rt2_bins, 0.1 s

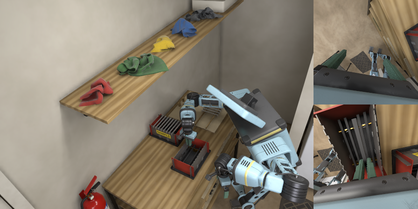R 456 -126 970, -1 0 -100, 76 -66 -1, 9. L 365 318 1085, 0 0 -100, 0 -100 0, 110. Base. Camera 643 1025 2275, 0 -79 -62, -98 11 -14

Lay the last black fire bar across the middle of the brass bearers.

0 130 137 125 128 128 128 254 128 128 128 128 128 128 0 128 128 128
